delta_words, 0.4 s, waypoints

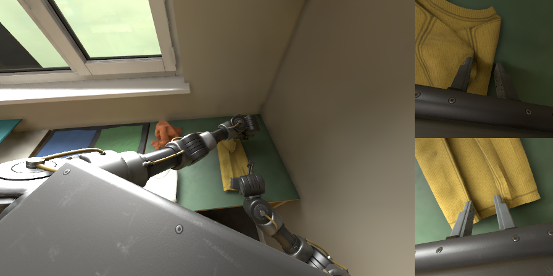R 158 683 231, 2 94 34, 99 2 -10, 34. L 191 675 506, -6 94 34, 99 2 12, 36. Base. Head 22 53. Camera 716, 0 80 60, 100 0 0

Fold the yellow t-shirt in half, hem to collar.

R right 45 up 87 away 17 tipaway 5 tipright 1 L left 1 up 77 away 5 tipaway 5 tipright 1 B500500500 E499500
